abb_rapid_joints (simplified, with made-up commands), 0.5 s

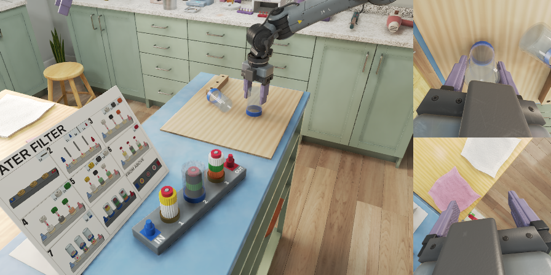R joints -8 2 12 128 23 -92 -17, 429 -383 353, 46 -14 -88, -29 -96 1, 94. L joints -36 27 -54 108 34 -62 32, 31 120 75, 0 0 -100, 10 -100 0, 55. Torso joints 758. Base. Camera 839 780 638, -54 -61 -58, -74 67 -1
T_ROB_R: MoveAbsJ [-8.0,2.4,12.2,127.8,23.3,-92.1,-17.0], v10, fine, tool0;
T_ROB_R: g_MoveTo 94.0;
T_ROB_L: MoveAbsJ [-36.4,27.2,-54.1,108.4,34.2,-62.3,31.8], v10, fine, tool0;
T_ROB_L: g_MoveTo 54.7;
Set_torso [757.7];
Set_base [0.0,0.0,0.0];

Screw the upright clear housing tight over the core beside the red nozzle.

T_ROB_L: MoveAbsJ [-40.1,21.2,-29.3,117.3,13.6,-72.8,32.9], v300, fine, tool0;
T_ROB_L: g_MoveTo 45.0;
Set_base [-0.2,0.1,0.0];
